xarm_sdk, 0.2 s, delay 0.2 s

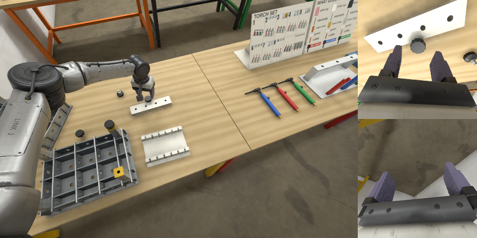R 480 -450 310, 0 0 -100, 0 -100 0, 94. L 617 374 92, 1 0 -100, -23 97 0, 56. Base. Head 23 60. Camera 221 26 707, 46 19 -87, 39 -92 0
right.set_servo_cartesian([480.3, -449.7, 309.9, 179.9, 0.0, 0.1])
right.set_gripper_position(850)
left.set_servo_cartesian([617.4, 373.6, 91.8, -179.8, 0.3, -166.6])
left.set_gripper_position(504)
base.move(0.0, 0.0, 0.0)
head.move(23.0, 60.2)

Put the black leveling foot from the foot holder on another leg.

right.set_servo_cartesian([480.2, -449.8, 310.2, 180.0, 0.0, 0.1])
left.set_servo_cartesian([625.8, 379.4, 52.2, -179.8, 0.3, -166.6])
base.move(0.2, -0.1, 0.0)
